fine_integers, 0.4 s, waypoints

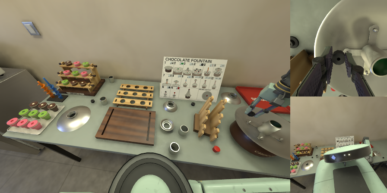R 584 -492 155, 0 1 -100, -67 -74 -1, 23. Base. Camera 236 10 550, 70 9 -71, 12 -99 0
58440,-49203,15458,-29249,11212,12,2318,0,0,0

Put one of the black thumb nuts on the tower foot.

57859,-50000,14694,-29296,11201,24,1392,36,73,6
